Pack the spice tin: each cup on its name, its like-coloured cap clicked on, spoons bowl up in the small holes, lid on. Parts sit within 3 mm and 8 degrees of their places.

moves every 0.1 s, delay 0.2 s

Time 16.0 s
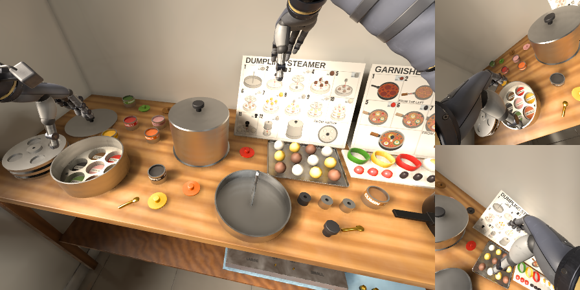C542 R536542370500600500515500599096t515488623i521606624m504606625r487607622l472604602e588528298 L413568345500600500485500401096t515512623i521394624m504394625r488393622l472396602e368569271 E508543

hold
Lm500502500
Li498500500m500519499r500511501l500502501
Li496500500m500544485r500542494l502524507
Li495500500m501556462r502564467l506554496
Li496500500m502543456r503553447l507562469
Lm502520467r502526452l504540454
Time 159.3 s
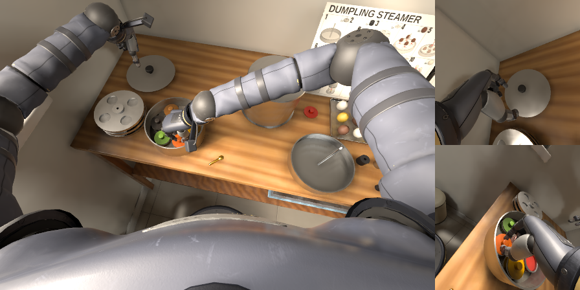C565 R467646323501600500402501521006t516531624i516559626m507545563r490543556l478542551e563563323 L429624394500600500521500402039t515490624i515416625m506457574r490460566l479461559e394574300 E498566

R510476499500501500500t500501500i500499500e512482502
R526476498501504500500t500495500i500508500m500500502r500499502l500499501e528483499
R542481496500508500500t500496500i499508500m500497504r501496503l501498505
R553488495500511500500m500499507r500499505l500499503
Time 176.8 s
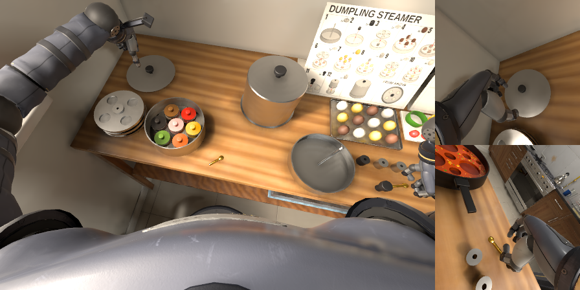C565 R649649285501600499545499411008t517530606i518563608m506544574r490540566l478539560e637547250 L429623394500600500521500402039t515490624i515416625m506457574r490460566l479461559e394574300 E498566

R500509501501499501500
R499518502
R499525501501498500500
R500527501500498500500
R500523501e496509514
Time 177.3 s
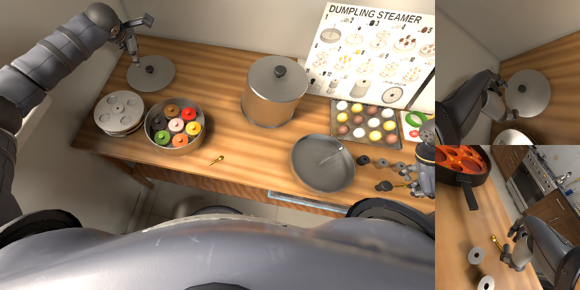C565 R649654285500600500546500411008t517530606i518563608m506544574r490540566l478539560e636549255 L429623394500600500521500402039t515490624i515416625m506457574r490460566l479461559e394574300 E498566

R500516500t500504500i500496500e498508507
R500509499t500505500i501495500
R500504500i501495500
Ri500496500
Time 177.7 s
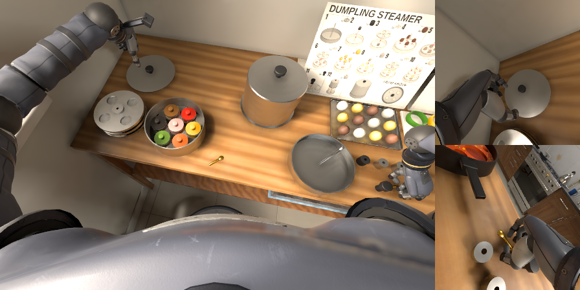C565 R649662285500600500548500412006t517532606i518562607m506543574r490540566l478539560e635552259 L429623394500600500521500402039t515490624i515416625m506457574r490460566l479461559e394574300 E498566

Ri500496501
Rt500501500i500496501
Rt500502500
R499502502501499501500t500500499i500499500
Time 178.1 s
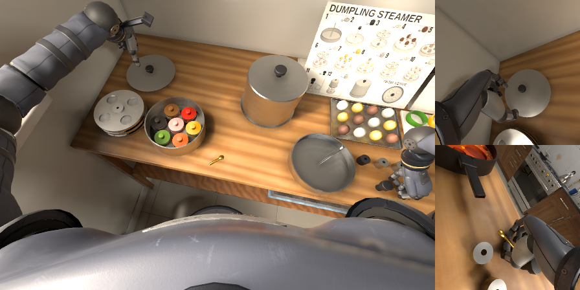C565 R649662285500600500547499412001t517535606i518558607m506543574r490540566l478539560e636552260 L429623394500600500521500402039t515490624i515416625m506457574r490460566l479461559e394574300 E498566

Rt500502498i500498498m500500498r500500498l501500498
Rt501504498i501496498m500500497r500500497
Rm500500497l501500497
Rm500500497r500500497
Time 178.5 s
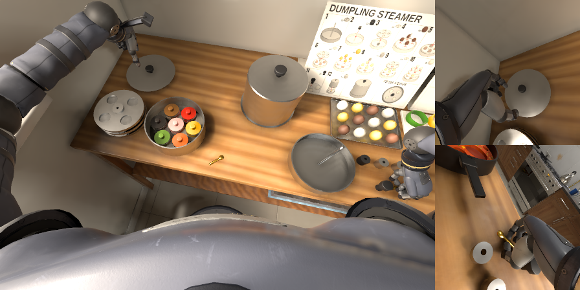C565 R649662285500600500548500412000t517536605i519557606m506543573r490540565l479539559e635552260 L429623394500600500521500402039t515490624i515416625m506457574r490460566l479461559e394574300 E498566

Rm500500497r500500497l501500497
Rt500504498i500496499m500500497
Rm500500497r500500497l500500498
Rm500500497l500500498
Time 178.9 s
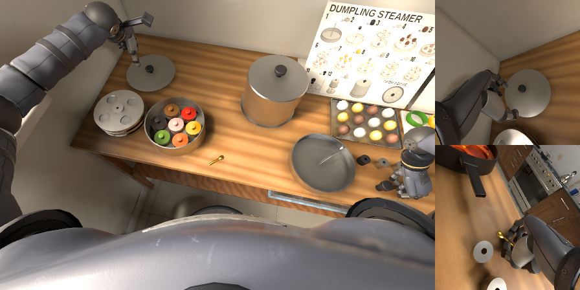C565 R649662285500600500548500412000t518537605i519556606m506544570r490540561l479539556e636552260 L429623394500600500521500402039t515490624i515416625m506457574r490460566l479461559e394574300 E498566

Rm500500497r500501497l500500498
R500500501m500500497l500501498 L502499499
R500493501500499500500 L508497495500502500500
R499485501500496500500t501504499m500501498r500501498l500501499 L517494490500504500500
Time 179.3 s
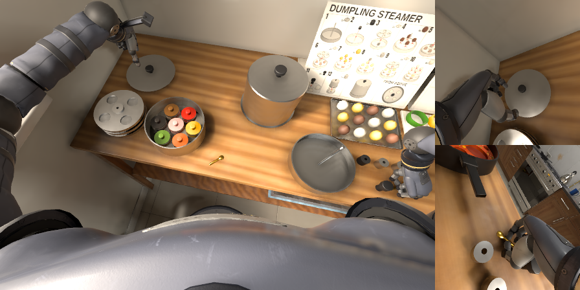C565 R649662285500600500548500412000t517537605i519556606m507544566r490540559l479539553e636552260 L429623394500600500521500402039t515490624i515416625m506457574r490460566l479461559e394574300 E498566

R497477503500490500500 L529493483500506500500
R495474506500485500500 L539494476500508500500e501500500
R491473510500483500500i501495498m500501499r499501499l500501499 L545497473500510500500
R489475513500482500500 L546499473500510500500
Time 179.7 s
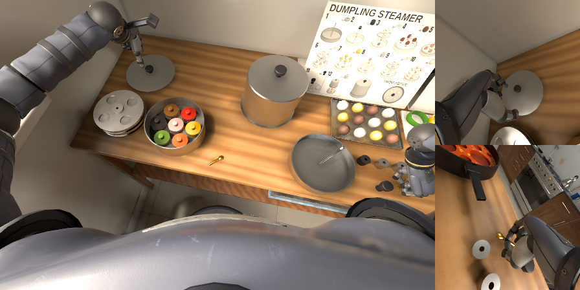C565 R648655286500600500557500418000t517537606i519556607m507544564r490541557l479541552e637548253 L438620389500600500514500401039t515490624i515416625m506457574r490460566l479461559e393574299 E498566

R488476515500481500500 L546501473499510500500
R487477516500481500500 L546500473499510500500
R486477517500481500500 L546499473500510500500
R486478516500481500500 L546500472500510500500e513504507
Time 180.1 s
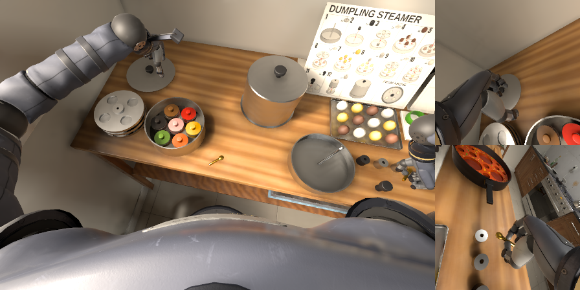C565 R643645292500600500577500436000t518537606i519555607m507545563r490542556l478542551e637547247 L458620377500600500499500400039t515490624i515416625m506457574r490460566l479461559e396577300 E498566

R486478517501482500500 L546500472500509500500
R486478517500482500500 L546500473500509500500
R486478517500481500500 L546501473499510500500
R486478517500481500500 L546502474499510500500
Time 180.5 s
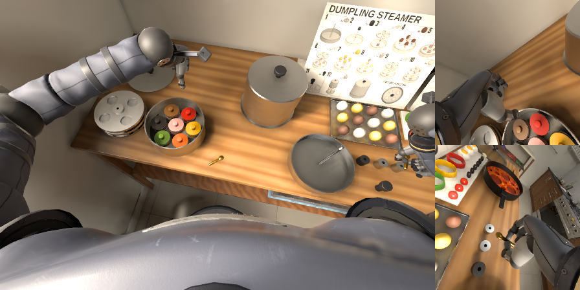C565 R637635299500600500592501460000t518537606i519555607m507545563r490542556l478542551e637546245 L478620365500600501485501401039t515490624i515416625m506457574r490460566l479461559e404580304 E498566

R486479517500481500500 L545502474500510499500e524506509
R486478517500482500500 L542503475500509499500e524505508
R486478516501482500500 L532505481500507500500e520506505
R486478517501481500500 L521507487500505500500e514506502
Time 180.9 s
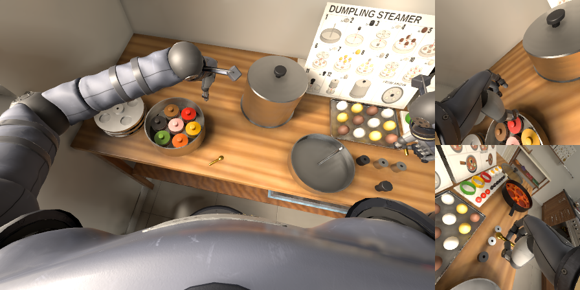C565 R631626307500600500599500488000t518537606i519555607m507545563r490542556l478542551e637545243 L498621353500600500471500404039t515490624i515416625m506457574r490460566l479461559e414583307 E498566

R485478517500481500500 L510505493e506503501
R485478517500481500500
R485478517500482500500
R486478517500482500500
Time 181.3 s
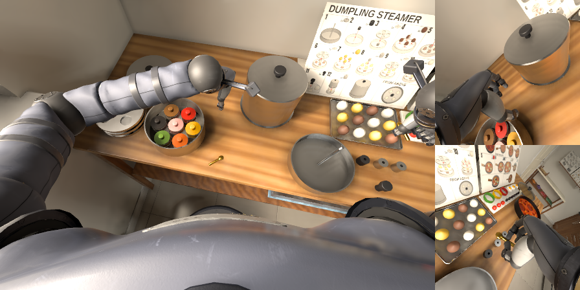C565 R625616314500600500599500516000t518537606i519555607m507545563r490542556l478542551e637545242 L506623348500600500465500406040t515490624i515416625m506457574r490460566l479461559e418584308 E498566

R486478517501481500500
R486478517501481500500
R486478517500481500500
R486478517500481500500
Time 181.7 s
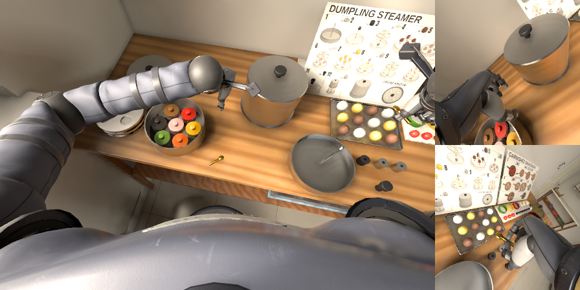C565 R619607322500600500591500542000t518537606i519555607m507545563r490542556l478542551e637544242 L506623348500600500465500406039t515490624i515416625m506457574r490460566l479461559e418584308 E498566

R486478516500482500500
R487480515500483500500
R490484513501486500500
R493489508501491500500
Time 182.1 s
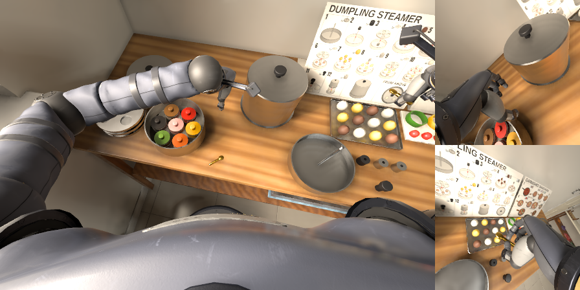C565 R613597329500600500576500565000t518537606i519555607m507545563r490542556l478542551e637544244 L506623348500600500465500406039t515490624i515416625m506457574r490460566l479461559e418584308 E498566

R496494504500496500500
hold
hold
hold
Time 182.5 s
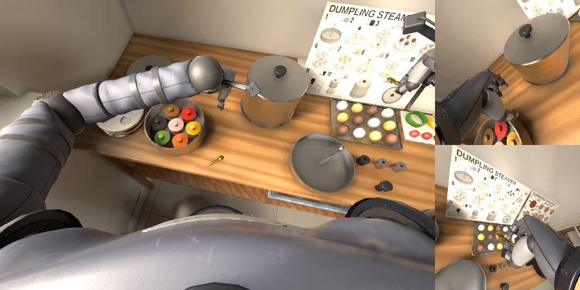C565 R611593332500600500567500574000t518537606i519555607m507545563r490542556l478542551e637544244 L506623348500600500465500406040t515490624i515416625m506457574r490460566l479461559e418584308 E498566

hold
hold
R500500499
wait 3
B500500503
B500500510
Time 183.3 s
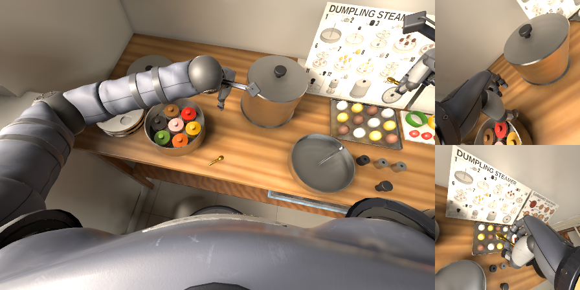C565 R611593332500600500568500574000t518537606i519555607m507545563r490542556l478542551e637544244 L506623348500600500465500406039t515490624i515416625m506457574r490460566l479461559e418584308 E498566

B500500522
R498500500500499500500 B500500534
R498500501 L498500501 B500500545
R498500501 L497500501 B500500554
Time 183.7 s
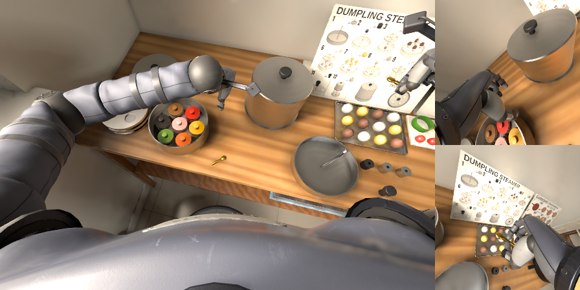C565 R611593332500600501567500574000t518537606i519555607m507545563r490542556l478542551e637544244 L505623348500600500465500406039t515490624i515416625m506457574r490460566l479461559e417584308 E498566

B500500562
B500500568
R499499500i501494497r500501500 B500500573
L499500499 B500500577
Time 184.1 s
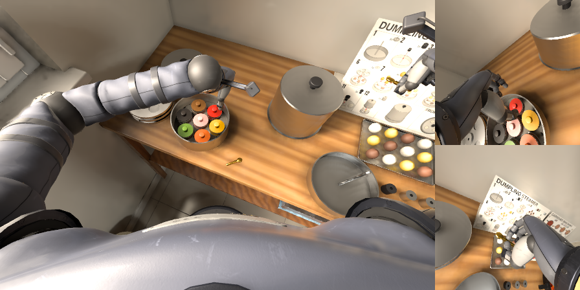C565 R611593332500600500567500574000t518537606i519555607m507545563r490542556l478542551e637544244 L505623349500600500465500406039t515490624i515416625m506457574r490460566l479461559e417584308 E498566

B500500579
R499500500 B500500579
B500500577
B500500574
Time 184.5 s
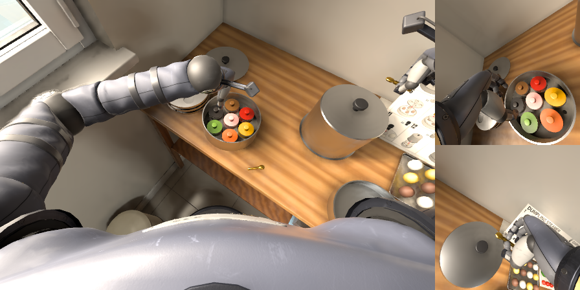C565 R610593332500600500567500574000t518537606i519555608m507545563r490543556l478542551e637544244 L505623348500600500465500406039t515490624i515416625m506457574r490460566l479461559e417584307 E498566

B500500569
B500500562
B500500554
R501499499 L501500500 B500500545
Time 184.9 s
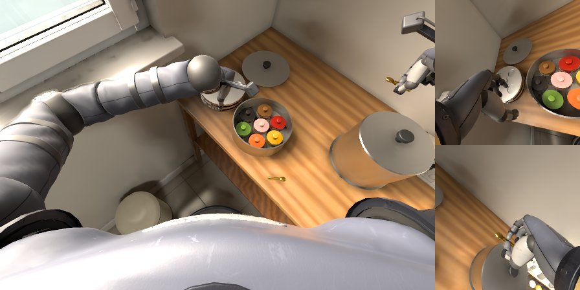C565 R610593332500600500567500574000t518537606i519555608m507545563r490543556l478542551e637544245 L505623348500600500465500406039t515490624i515416625m506457574r490460566l479461559e417584307 E498566

B500500535
R501500499 B500500523
R501500499 L501499499 B500500512
R502500498 L502499499
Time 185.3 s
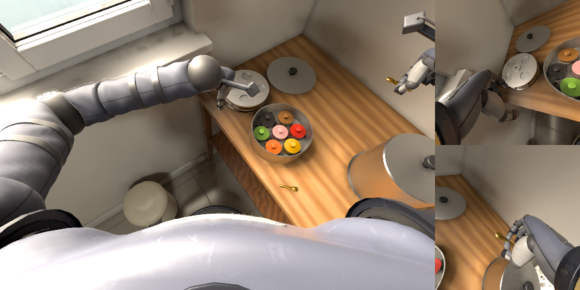C565 R611593332500600500567500574000t518537606i519555608m507545563r490543556l478542551e638544244 L505623349500600500465500406040t515490624i515416625m506457574r490460566l479461559e418584308 E498566

hold
hold
hold
hold
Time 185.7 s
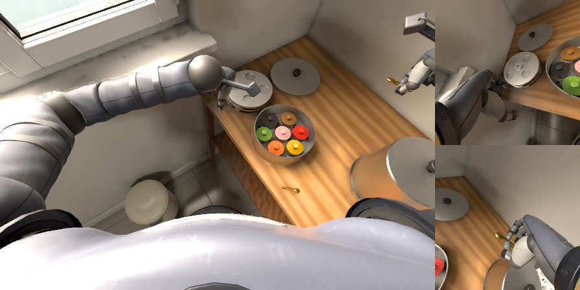C565 R611593332500600500567500574000t518537606i519555608m507545563r490543556l478542551e637544244 L506623348500600500465500406040t515490624i515416625m506457574r490460566l479461559e418584308 E498566

E497500
E480499
E449499
E415498
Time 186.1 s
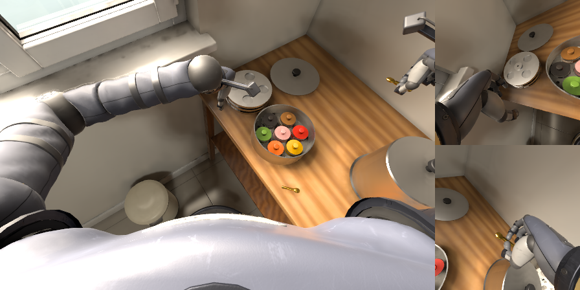C565 R609593334500600500565500576000t518537606i519555608m507545563r490543556l478542551e637544247 L503623349500600500467500406039t515490624i515416625m506457574r490460566l479461559e416584306 E497566

E389498
E378497
E386497
E410498
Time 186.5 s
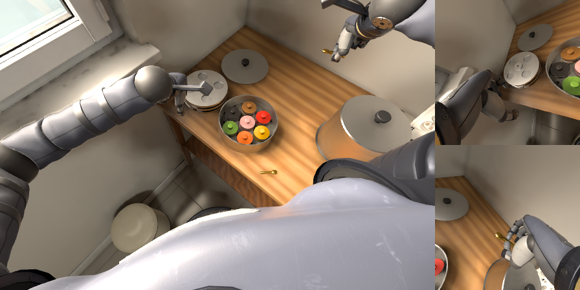C565 R561593370500600500530500595000t518537606i519555608m507545563r490543556l478542551e622544301 L458623341500600500508500400039t515490624i515416625m506457574r490460566l479461559e395584267 E473565

E445499
hold
hold
hold
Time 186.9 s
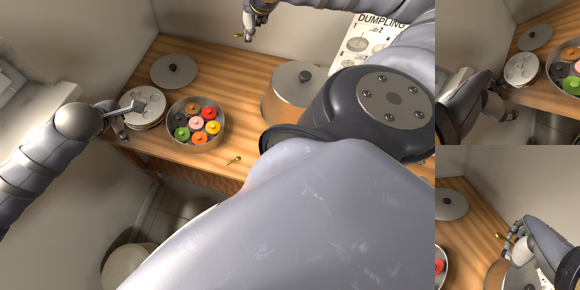C564 R517594382500600500499500600000t518537606i519555608m507545563r490543556l478542551e596544335 L428623323500600500538500407039t515490624i515416625m506457574r490460566l479461559e391584234 E456565

hold
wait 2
R500488499 L498493495500503500500t500495500i500506500
R499475499 L496485489500507500500t500488500i500513500
R496461496 L493476482500512500500t500488500
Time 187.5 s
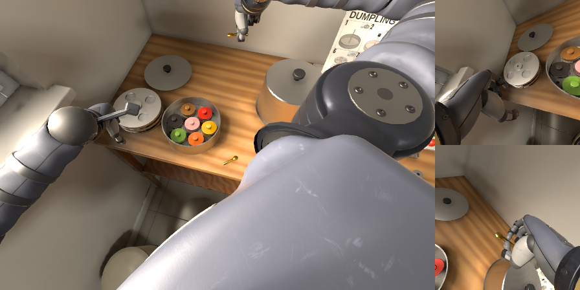C564 R516593382500600500498500600000t518537606i519555608m507545563r490543556l478542551e595544336 L427623322500600500538500408039t515490624i515416625m506457574r490460566l479461559e390584232 E455565

R491452491 L491470477500516500500t500490500i500512500
R484450484 L489466475500517500500t500491500i500510500
R478454478 L489465474500517499500t500492500i500504500
R471463472 L489465474500518499500t500497500i500504500
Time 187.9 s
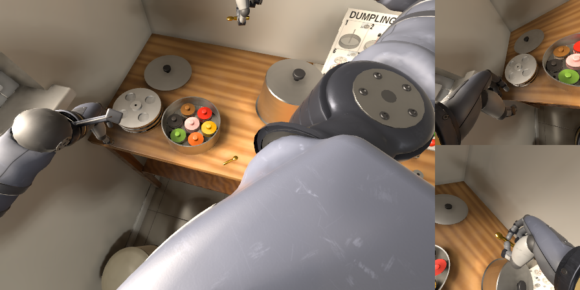C564 R513576380500600501498499600000t518537606i519555608m507545563r490543556l478542551e591543340 L424612315500600500520500402020t515478624i515430625m506457574r490460566l479461559e382577223 E455565

R466473467 L490465475499518500500t500497500
R462482463e457483526 L489465475499518500500t500496499i501507499m500500499
R461489461e452480523 L489465474500518500500t500498500i500501500m500499500e490475473
R460495460e450475519 L489465474500518499500t500494499i500506499m500500499
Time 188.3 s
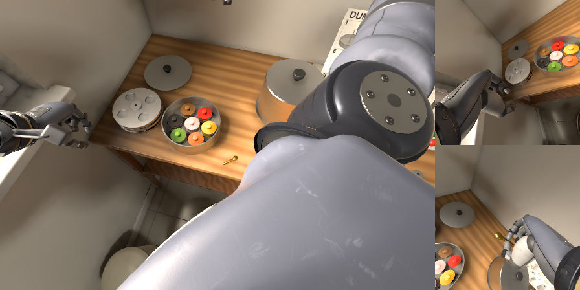C564 R502562369500600501498499600000t518537606i519555608m507545563r490543556l478542551e580539349 L420599305500600500497500400013t515473624i515434625m506457574r490460566l479461559e378569214 E455565

R459499459499500500500e448470514 L490464474500518499500t499501500i499498500m500500501
R460500460e447467508 L490465474499518500500t500501500
R460500460e446462501 L489465474499518500500
R460500460e446457493 L489466475499517499500
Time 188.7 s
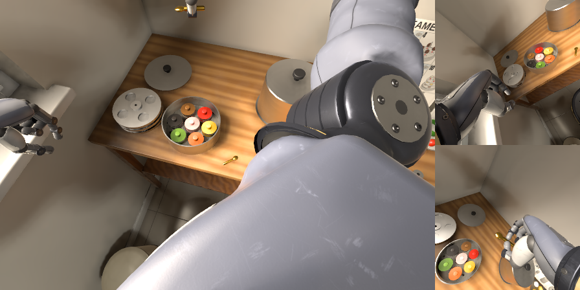C564 R483559350500600501498499600000t518537606i519555608m507545563r490543556l478542551e552525358 L415582292500600501467501406007t515469624i515438625m506456574r490460566l479461559e374558200 E455565

R460500460e447454485 L490466475500517499500
R460500460e448453477 L491471477500515500500
R461499460e451455471 L493478481500512500500
R465499464499499502500e460461469 L496492488499508500500
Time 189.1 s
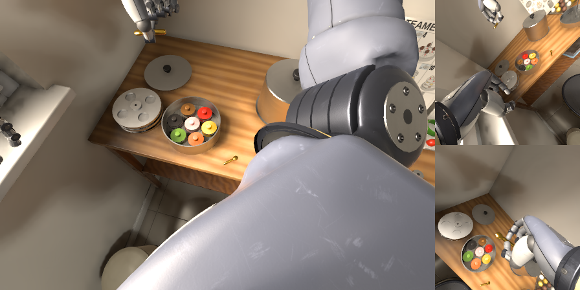C564 R466559333500600500499500600000t518537606i519555608m507545563r490543556l478542551e529505352 L411567282500600501444501417010t515471624i515436625m506456575r490460566l479461559e373552194 E455565

R470500470499497504500e470474474 L498502495
R477500477499495509500
R483500481499493514500 L501502501
R486500483498491517500
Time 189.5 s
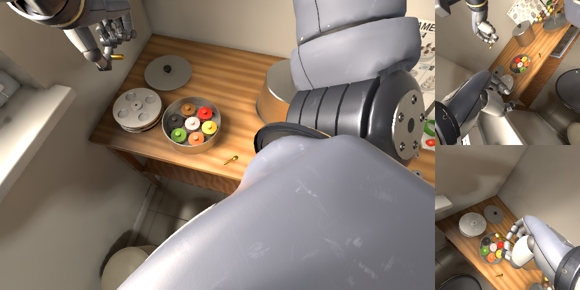C564 R452559320498600500497500600000t518537606i519555608m507545563r490543556l478542551e517494343 L409564277500600500437500423010t515471624i515436625m506456575r490460566l479461559e374552193 E455565

R486500483497490518500
R484500482497490518500e501512509
R483501481496491517500
R482501481495491517500
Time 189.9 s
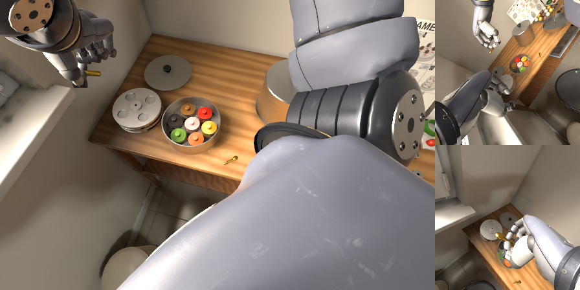C564 R443559311472596495483500599000t518537606i519555608m507545563r490543556l478542551e515497344 L409564277500600500437500422010t515471624i515436625m506456575r490460566l479461559e373552193 E455565

R483501482495491517500
R484501483495491517500
R484502483494491516500
R483502483494491516500
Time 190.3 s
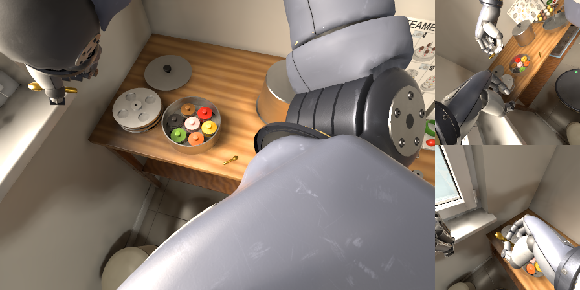C564 R434559302451585484470500595000t518537606i519555608m507545563r490543556l478542551e514502347 L409564277500600500437500422010t515471624i515436625m506456575r490460566l479461559e373552193 E455565

R482503483493491516500
R482505482492490516500e491535513
R482505483492490516500e489550515
R483506484492491516500e489561515
